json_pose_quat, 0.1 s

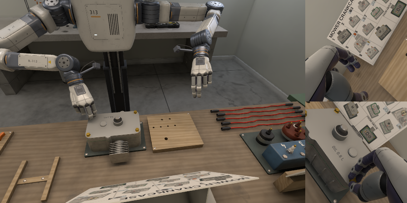R 455 -86 115, 3 2 -100, 91 40 4, 1, tips 15 39 123, 24 54 124, 6 56 124, -10 43 56, -23 42 51. L 488 361 218, 32 10 -94, -86 44 -25, 50, tips 15 -15 124, 24 -79 126, 6 -79 125, -10 -40 66, -21 -39 60. Base. Camera 991 80 604, -76 14 -63, 16 99 3
{"right": {"position": [0.455, -0.086, 0.115], "rotation": [0.009, 0.546, 0.838, 0.018], "gripper": 0.001, "thumb": [0.015, 0.039, 0.123], "index": [0.024, 0.054, 0.124], "middle": [0.006, 0.056, 0.124], "ring": [-0.010, 0.043, 0.056], "little": [-0.023, 0.042, 0.051]}, "left": {"position": [0.488, 0.361, 0.218], "rotation": [0.165, -0.529, 0.831, -0.045], "gripper": 0.050, "thumb": [0.015, -0.015, 0.124], "index": [0.024, -0.079, 0.126], "middle": [0.006, -0.079, 0.125], "ring": [-0.010, -0.040, 0.066], "little": [-0.021, -0.039, 0.060]}, "base": [0.000, 0.000, 0.000]}

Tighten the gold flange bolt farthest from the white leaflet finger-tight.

{"right": {"position": [0.457, -0.085, 0.109], "rotation": [0.011, 0.670, 0.742, 0.012], "gripper": 0.000, "thumb": [0.016, 0.043, 0.122], "index": [0.023, 0.055, 0.124], "middle": [0.006, 0.055, 0.124], "little": [-0.022, 0.042, 0.051]}, "left": {"position": [0.490, 0.361, 0.217], "rotation": [0.164, -0.529, 0.831, -0.045], "index": [0.023, -0.080, 0.126], "middle": [0.006, -0.080, 0.125], "ring": [-0.010, -0.040, 0.065], "little": [-0.021, -0.039, 0.059]}}
